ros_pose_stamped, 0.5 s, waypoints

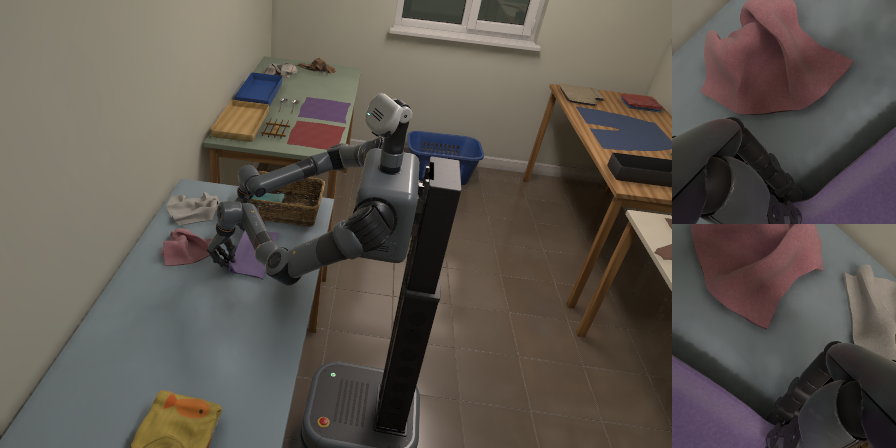R 569 -267 840, -42 -1 -91, 91 -1 -42, 0, tips 16 36 125, 24 52 125, 6 53 125, -13 48 121. L 568 -58 839, -43 -1 -90, -90 0 43, 0, tips 16 -35 124, 24 -52 125, 6 -52 124, -13 -48 121. Base. Camera 62 1423 2098, 7 -82 -57, -98 -15 9
right_pose: {position: {x: 0.5687, y: -0.2675, z: 0.8405}, orientation: {x: -0.694, y: -0.687, z: 0.156, w: 0.151}}
right_gripper: {position: 0.0000}
right_thumb: {thumb_x: 0.0164, thumb_y: 0.0365, thumb_z: 0.1246}
right_index: {index_x: 0.0239, index_y: 0.0517, index_z: 0.1253}
right_middle: {middle_x: 0.0056, middle_y: 0.0530, middle_z: 0.1251}
right_ring: {ring_x: -0.0126, ring_y: 0.0476, ring_z: 0.1208}
left_pose: {position: {x: 0.5676, y: -0.0582, z: 0.8387}, orientation: {x: 0.690, y: -0.689, z: -0.153, w: 0.158}}
left_gripper: {position: 0.0000}
left_thumb: {thumb_x: 0.0157, thumb_y: -0.0352, thumb_z: 0.1244}
left_index: {index_x: 0.0239, index_y: -0.0517, index_z: 0.1253}
left_middle: {middle_x: 0.0056, middle_y: -0.0516, middle_z: 0.1245}
left_ring: {ring_x: -0.0126, ring_y: -0.0478, ring_z: 0.1212}
base: {forward: 0.0000, left: 0.0000, turn_left: 0.000}

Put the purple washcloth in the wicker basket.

right_pose: {position: {x: 0.5722, y: -0.2679, z: 0.8370}, orientation: {x: -0.693, y: -0.687, z: 0.157, w: 0.150}}
right_thumb: {thumb_x: 0.0212, thumb_y: 0.0711, thumb_z: 0.1088}
right_index: {index_x: 0.0219, index_y: 0.0321, index_z: 0.1164}
right_middle: {middle_x: 0.0056, middle_y: 0.0426, middle_z: 0.1201}
right_ring: {ring_x: -0.0127, ring_y: 0.0484, ring_z: 0.1209}
left_pose: {position: {x: 0.5715, y: -0.0587, z: 0.8348}, orientation: {x: 0.690, y: -0.690, z: -0.152, w: 0.157}}
left_thumb: {thumb_x: 0.0211, thumb_y: -0.0689, thumb_z: 0.1095}
left_index: {index_x: 0.0219, index_y: -0.0320, index_z: 0.1164}
left_middle: {middle_x: 0.0056, middle_y: -0.0434, middle_z: 0.1201}
left_ring: {ring_x: -0.0131, ring_y: -0.0483, ring_z: 0.1211}
